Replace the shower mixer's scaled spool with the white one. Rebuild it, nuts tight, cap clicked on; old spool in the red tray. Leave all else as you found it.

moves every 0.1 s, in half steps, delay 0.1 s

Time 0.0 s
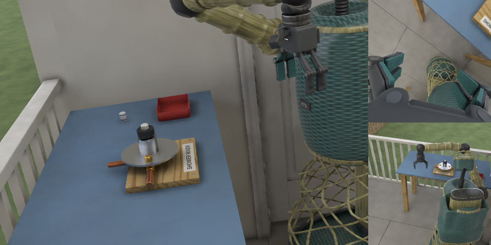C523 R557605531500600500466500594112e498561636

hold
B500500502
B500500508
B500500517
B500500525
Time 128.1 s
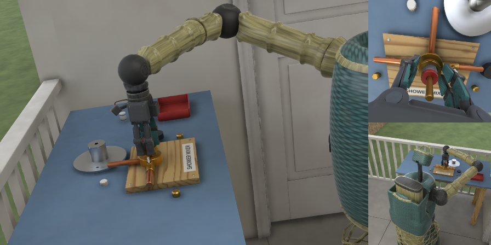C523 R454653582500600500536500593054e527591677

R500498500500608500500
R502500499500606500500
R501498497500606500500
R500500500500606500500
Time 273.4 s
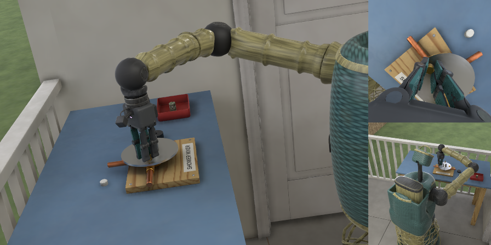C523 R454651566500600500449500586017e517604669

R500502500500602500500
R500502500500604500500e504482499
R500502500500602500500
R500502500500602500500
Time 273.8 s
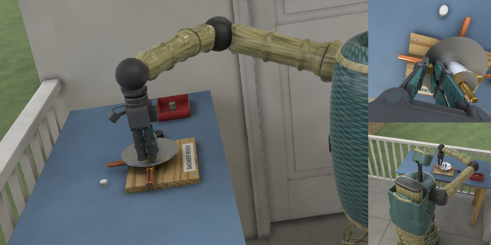C523 R454651566500600500523500597017e518599668

R499502498500604500500
R499502498500604500500e506480498
R499502498500602500500
R500502500498602501500
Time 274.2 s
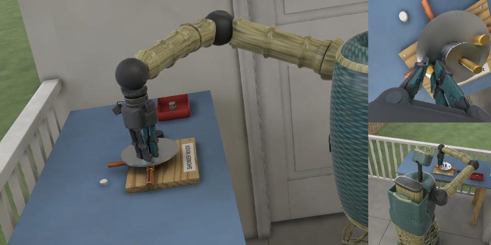C523 R454651566500600500584500554017e520594667

R500502500498604501500
R499502498500604500500
R499502498500604500500e506474494
R499502498500606500500
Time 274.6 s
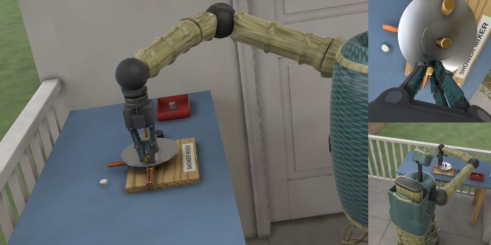C523 R454651566500600500599500489017e521589667

R499502498500608500500
R499502498500608500500
R499502498500608500500
R499502498498608501500e509470490
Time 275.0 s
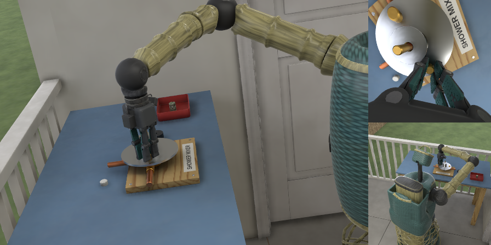C523 R454651566500600500553500415017e523580664

R499500498498608501500
R499500498500608500500
R499500498500608500500
R499500498498608501500
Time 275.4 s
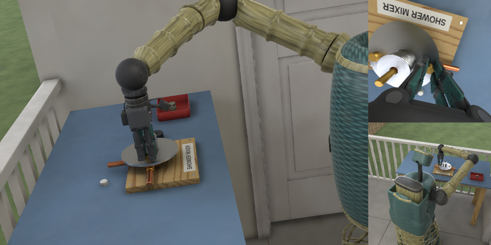C523 R454651566500600500476500403017e526572661

R499500498498608501500
R499500498500608500500e512462479
R499500496500608500500
R501500496498608501500
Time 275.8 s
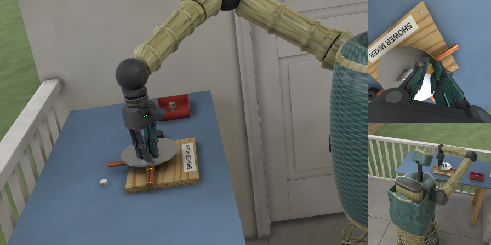C523 R454652567500600500413500450016e529563656

R501500496498608501500
R501500496500608500500
R501500496500588500500
R501500496498546501500
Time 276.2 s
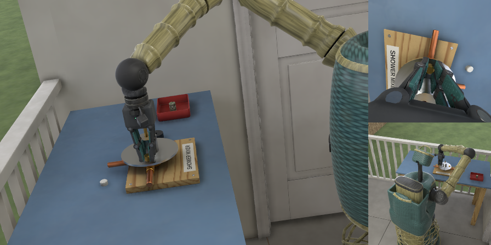C523 R454652567500600500403500523016e532553649

hold
hold
R500500500500500500500
hold
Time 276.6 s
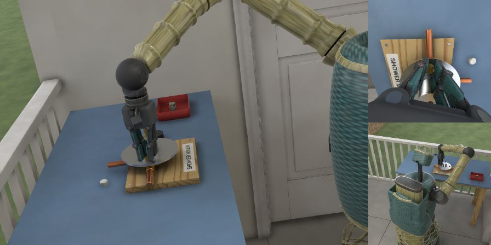C523 R454652567500600500404500529016e533552648

hold
hold
R499500498500500500510
R499500498500500500506
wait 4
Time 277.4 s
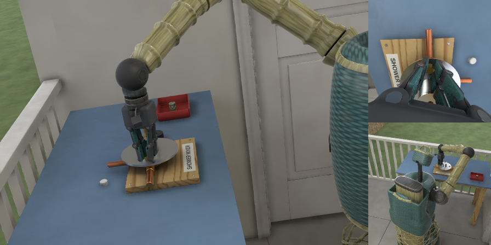C523 R454652567500600500404500529017e533552648

R500500500500498500500
R502500499500466500500
R502500499500424500500
R500500500500398500500
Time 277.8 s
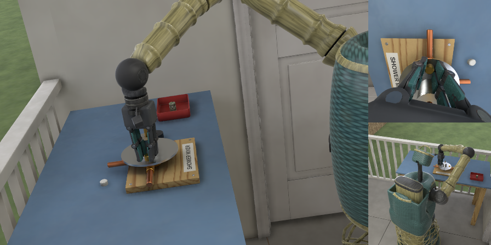C523 R454652566500600500401500512023e531556651

R498498501500390500500
R500498500500390500500
R501500502500388500500
R501502502500388500500
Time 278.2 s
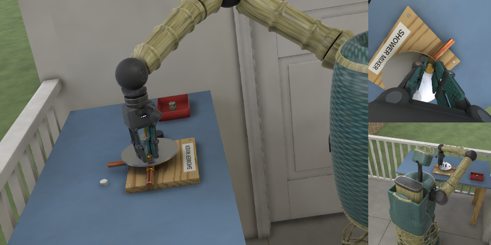C523 R454651566500600500417500444023e529563657

R500500500500392500500
R500500500500394500500e486546522
R500500500501394502500
R500502500500394500500
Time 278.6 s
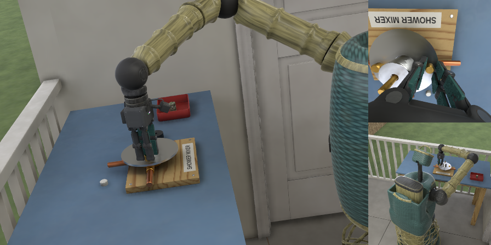C523 R454651567500600500493500400023e525575663

R499500498500392500500
R499500498500392500500
R500500500500394500500
R500500500501394502500e489538512
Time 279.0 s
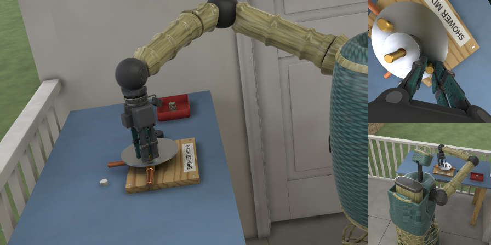C523 R454651566500600500567500426023e523583665

R502500499501394502500
R500502500502394499500
R500500500502392499500
R499500498500392500500
